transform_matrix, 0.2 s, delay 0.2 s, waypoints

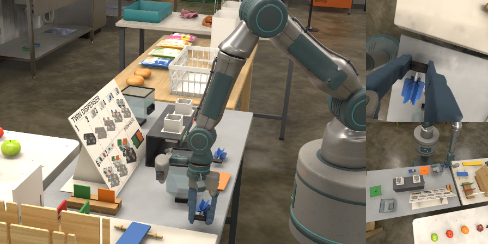R 409 285 38, -1 12 -99, 99 16 1, 35. Base. Camera -29 1536 888, 34 -86 -38, -92 -38 4
matrix: -0.155 0.988 -0.012 0.409 0.980 0.155 0.124 0.285 0.124 0.007 -0.992 0.038; gripper: 0.035
base: 0.000 0.000 0.000

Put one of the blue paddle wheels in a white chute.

matrix: -0.154 0.988 -0.019 0.370 0.980 0.155 0.125 0.232 0.126 0.001 -0.992 0.087; gripper: 0.025
